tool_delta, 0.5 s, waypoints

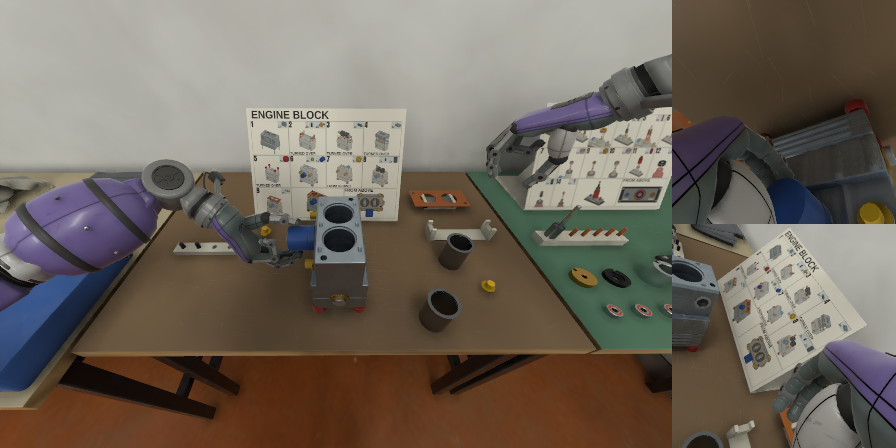R 317 222 348, 0 100 0, -71 0 71, 38, tips 15 20 124, 24 73 125, 6 74 125, -10 40 66. L -81 327 288, 100 3 2, 2 -93 37, 50, tips 15 -14 124, 24 -80 126, 6 -79 125, -10 -40 66. Base. Head 0 45. Camera 1265, 0 71 71, 100 0 0

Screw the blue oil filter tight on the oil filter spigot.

R501500500500500500501t500500500i500499500m500500500r500500499 L501500501502498396499t500499500i500500500m500501500r500500500 B501500500 E500500
